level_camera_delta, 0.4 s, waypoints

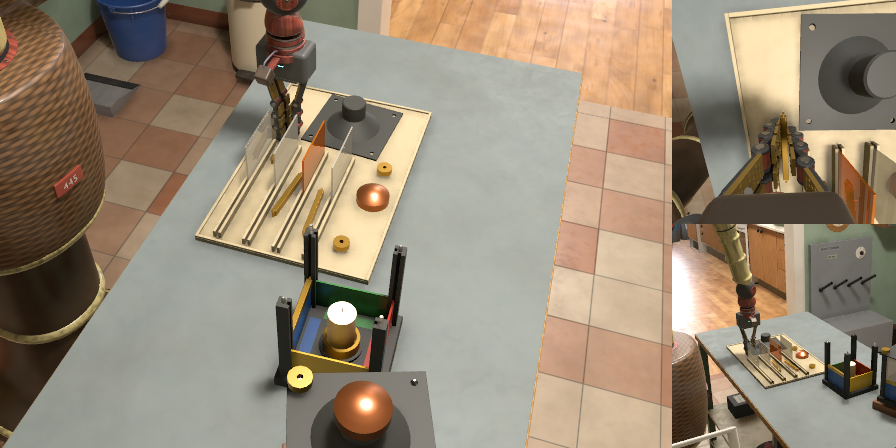R -67 850 1053, 1 100 1, 94 -1 -35, 8. Base. Camera 881, 2 72 69, 100 -2 0

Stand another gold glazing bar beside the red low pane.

R510367470499499500492 B500500500
